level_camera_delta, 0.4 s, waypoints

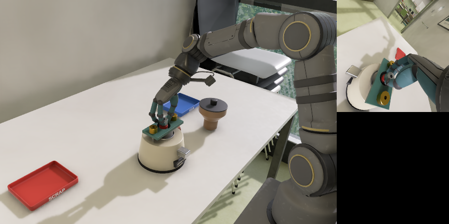R 16 457 745, -1 100 -1, -79 -2 -62, 15, tips 12 24 104, 21 49 105, 5 53 104. Base. Camera 1334, 3 50 87, 100 -6 0

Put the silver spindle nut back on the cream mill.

R498502500499609500486t503519494i498491496m500494497 B500500500
